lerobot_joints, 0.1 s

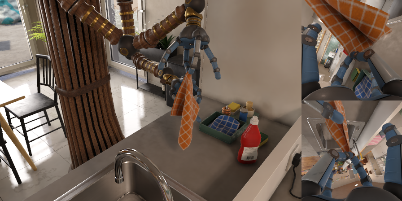R joints -39 43 29 91 -61 -105 27, 785 -176 1309, 29 -57 -77, 65 -47 60, 0, tips 0 -9 175, 115 0 177, 1 7 175, -116 0 177. L joints -14 2 -9 92 26 -11 49, 765 -71 1120, 88 -46 -10, -47 -84 -27, 0, tips 0 7 176, 115 0 177, 0 -9 176, -115 0 177. Torso joints 632. Base. Camera 1223 -991 1686, -54 69 -48, 80 60 -3
{"right_j1.pos": -39.4, "right_j2.pos": 42.9, "right_j3.pos": 28.6, "right_j4.pos": 90.7, "right_j5.pos": -61.5, "right_j6.pos": -104.6, "right_j7.pos": 26.6, "right_grip.pos": 0, "right_thumb_x.pos": 0.0, "right_thumb_y.pos": -8.7, "right_thumb_z.pos": 175.2, "right_index_x.pos": 115.4, "right_index_y.pos": 0.0, "right_index_z.pos": 177.1, "right_middle_x.pos": 0.9, "right_middle_y.pos": 7.3, "right_middle_z.pos": 174.8, "right_ring_x.pos": -115.5, "right_ring_y.pos": 0.0, "right_ring_z.pos": 176.8, "left_j1.pos": -13.8, "left_j2.pos": 1.7, "left_j3.pos": -9.2, "left_j4.pos": 92.3, "left_j5.pos": 25.8, "left_j6.pos": -10.8, "left_j7.pos": 48.5, "left_grip.pos": 0, "left_thumb_x.pos": 0.0, "left_thumb_y.pos": 7.2, "left_thumb_z.pos": 175.6, "left_index_x.pos": 115.0, "left_index_y.pos": -0.3, "left_index_z.pos": 177.1, "left_middle_x.pos": 0.2, "left_middle_y.pos": -8.5, "left_middle_z.pos": 175.5, "left_ring_x.pos": -115.4, "left_ring_y.pos": -0.1, "left_ring_z.pos": 176.9, "t1.pos": 632.3, "forward.pos": 0.0, "left.pos": 0.0, "turn_left.pos": 0.0}

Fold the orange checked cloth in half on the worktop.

{"right_j1.pos": -39.7, "right_j2.pos": 41.7, "right_j3.pos": 28.9, "right_j4.pos": 92.8, "right_j5.pos": -60.3, "right_j6.pos": -104.5, "right_j7.pos": 25.4, "right_grip.pos": 0, "right_thumb_x.pos": 0.0, "right_thumb_y.pos": 4.2, "right_thumb_z.pos": 167.3, "right_index_x.pos": 115.6, "right_index_y.pos": 0.0, "right_index_z.pos": 177.0, "right_middle_x.pos": 0.1, "right_middle_y.pos": -12.5, "right_middle_z.pos": 160.4, "right_ring_x.pos": -116.1, "right_ring_y.pos": 0.0, "right_ring_z.pos": 176.3, "left_j1.pos": -11.6, "left_j2.pos": 1.3, "left_j3.pos": -10.2, "left_j4.pos": 93.4, "left_j5.pos": 35.0, "left_j6.pos": -13.5, "left_j7.pos": 37.3, "left_grip.pos": 0, "left_thumb_x.pos": 0.0, "left_thumb_y.pos": -6.7, "left_thumb_z.pos": 166.3, "left_index_x.pos": 115.0, "left_index_y.pos": -0.3, "left_index_z.pos": 177.0, "left_middle_x.pos": 0.0, "left_middle_y.pos": 13.3, "left_middle_z.pos": 160.2, "left_ring_x.pos": -116.0, "left_ring_y.pos": -0.1, "left_ring_z.pos": 177.0, "t1.pos": 632.3, "forward.pos": 0.2, "left.pos": 0.0, "turn_left.pos": 0.0}
